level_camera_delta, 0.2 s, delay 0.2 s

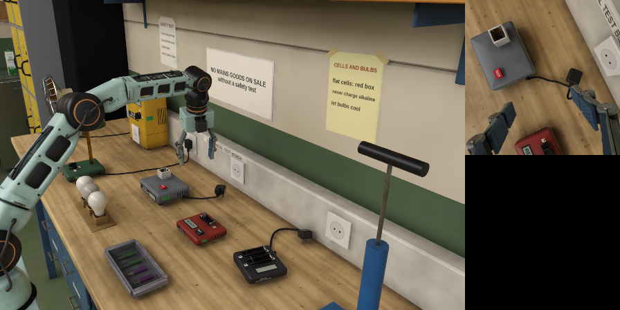R -119 511 1250, -6 96 26, 91 -5 41, 91. Camera 697, 0 37 93, 100 0 0

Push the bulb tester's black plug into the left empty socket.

R554562532504550507464
